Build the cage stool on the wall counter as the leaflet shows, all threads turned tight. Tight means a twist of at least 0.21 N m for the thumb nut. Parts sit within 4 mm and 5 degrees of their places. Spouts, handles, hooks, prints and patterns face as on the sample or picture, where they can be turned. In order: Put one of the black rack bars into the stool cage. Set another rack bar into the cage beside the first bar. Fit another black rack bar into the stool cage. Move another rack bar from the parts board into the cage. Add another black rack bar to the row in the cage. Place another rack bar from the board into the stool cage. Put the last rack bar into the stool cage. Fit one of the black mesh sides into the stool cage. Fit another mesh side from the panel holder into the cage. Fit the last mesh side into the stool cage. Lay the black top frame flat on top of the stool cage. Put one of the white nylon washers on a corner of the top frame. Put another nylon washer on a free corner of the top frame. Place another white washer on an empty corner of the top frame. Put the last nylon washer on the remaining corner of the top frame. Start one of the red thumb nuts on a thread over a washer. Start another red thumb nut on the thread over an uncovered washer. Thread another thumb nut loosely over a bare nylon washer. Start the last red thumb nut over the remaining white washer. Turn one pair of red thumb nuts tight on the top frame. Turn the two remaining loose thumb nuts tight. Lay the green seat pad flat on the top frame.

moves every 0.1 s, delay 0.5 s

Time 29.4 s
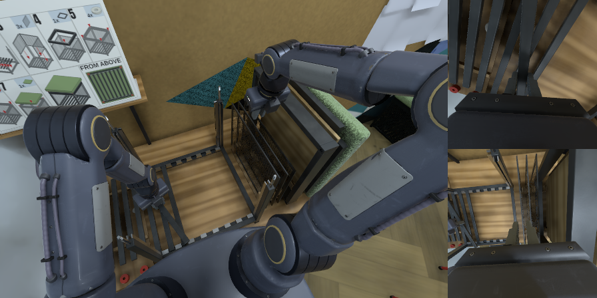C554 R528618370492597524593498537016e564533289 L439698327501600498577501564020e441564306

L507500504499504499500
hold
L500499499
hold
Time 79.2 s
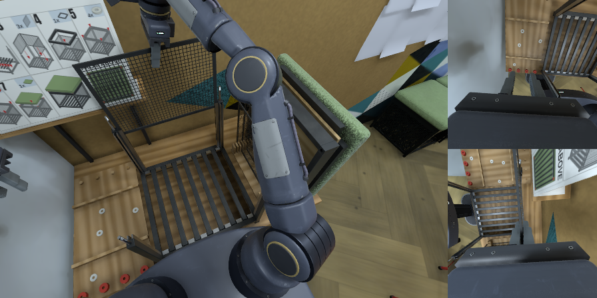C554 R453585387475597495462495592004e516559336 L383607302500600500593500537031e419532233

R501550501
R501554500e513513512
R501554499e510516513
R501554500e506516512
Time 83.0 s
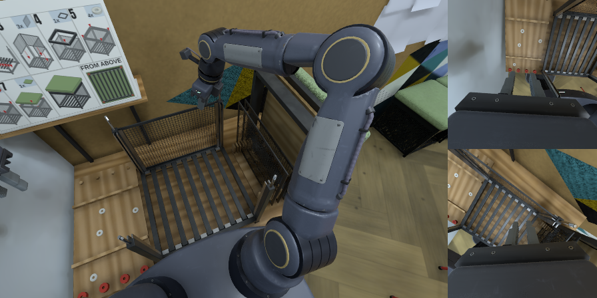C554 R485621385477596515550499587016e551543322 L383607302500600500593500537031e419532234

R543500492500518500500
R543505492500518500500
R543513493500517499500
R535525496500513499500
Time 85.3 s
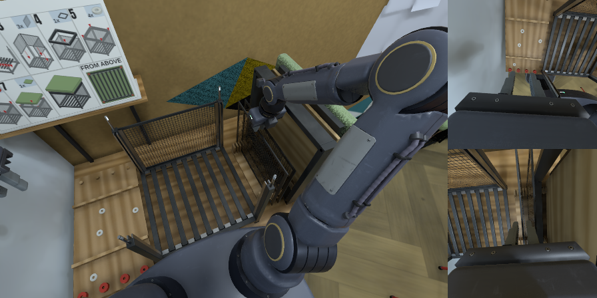C554 R533645378491596526593498537016e563538307 L383607302500600500593500537031e419532234

hold
hold
R500499499500500500484
hold
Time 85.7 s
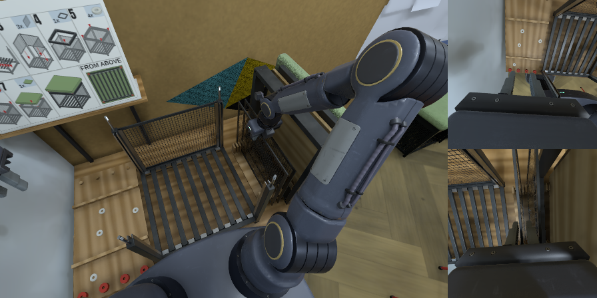C554 R533657378491596526593498537016e562542315 L383607302500600500593500537031e419532234

hold
hold
hold
hold
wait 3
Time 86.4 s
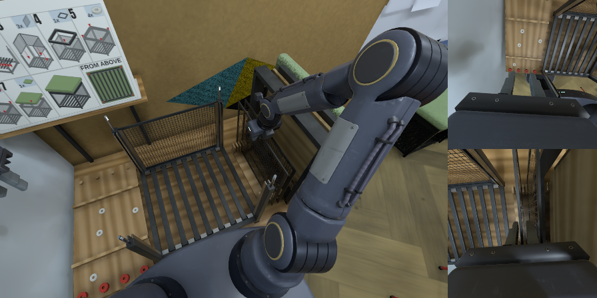C554 R533657378491596526593498537014e562542316 L383607302500600500593500537031e419532234

hold
R500494499
R500488499
R500478499
R500469499
R500456499
R499447499
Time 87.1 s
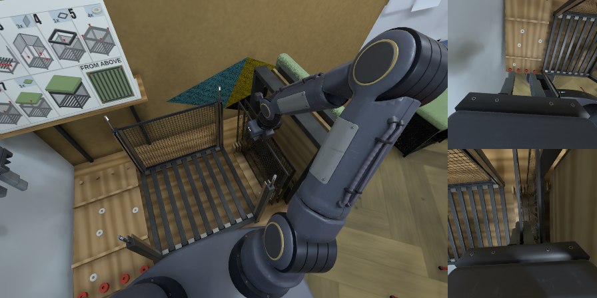C554 R533657378491596526593498537004e561542316 L383607302500600500593500537031e419532234

R497444498
R496444498
R496444498501500499500
R496444498
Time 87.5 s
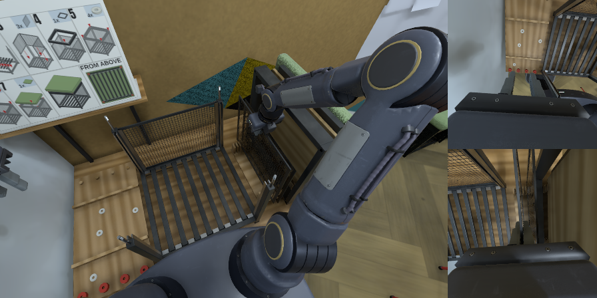C554 R533647378491596526593498537004e563540310 L383607302500600500593500537031e419532234

R496444498
R496444498501500500500
R497444497
R497445497
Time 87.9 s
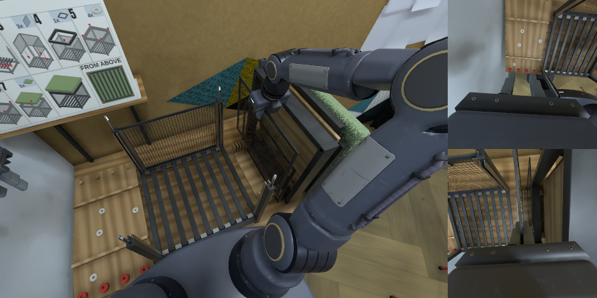C554 R532623378491596526593498537004e564535298 L383607302500600500593500537031e419532234

R496445498501500499500
R496445498
R495443498
R495444497502500500500
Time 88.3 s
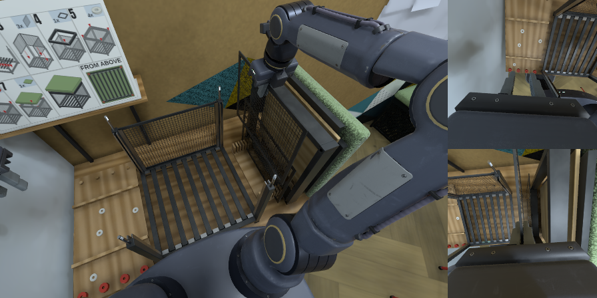C554 R530599377493596526593497537004e564533290 L383607302500600500593500537031e419532234

R489448493
R480453488501500501500
R468465481500500502500
R459479476499500502500
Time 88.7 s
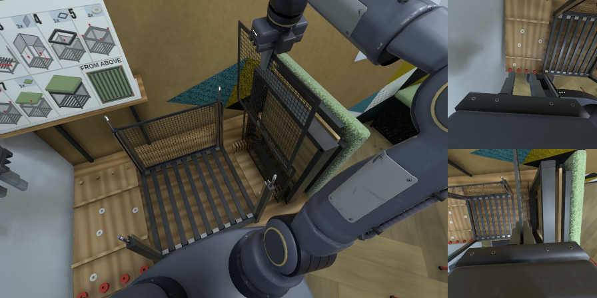C554 R528576376494596526593496537004e564533290 L383607302500600500593500537031e419532234

R454491473499500502500
R451498473499499503500
R449504475499499503500
R451507477498500502500
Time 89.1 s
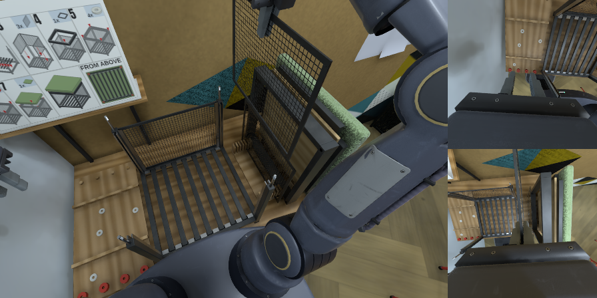C554 R522555373493596527593496537004e561534296 L383607302500600500593500537031e419532234

R451510478498500502500
R450512479
R450512479499499502500e477503516
R451512479498499502500
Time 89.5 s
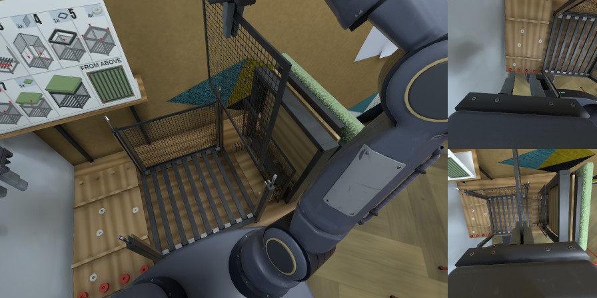C554 R501552362490596526593500537004e557533299 L383607302500600500593500537031e419532234

R451512480497500502500
R451512480
R450513479498499501500
R451512479498499502500
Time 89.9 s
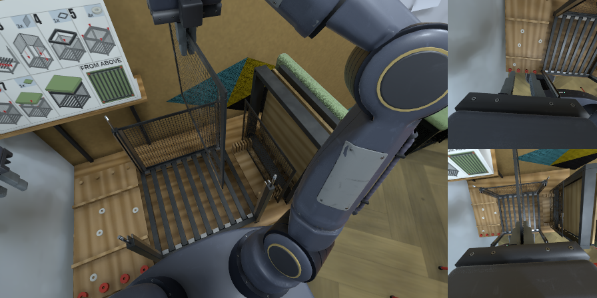C554 R479557353488596524593503537004e549533303 L383607302500600500593500537031e419532234

R453512481
R456512482499500501500
R462510483499500501500
R470508486
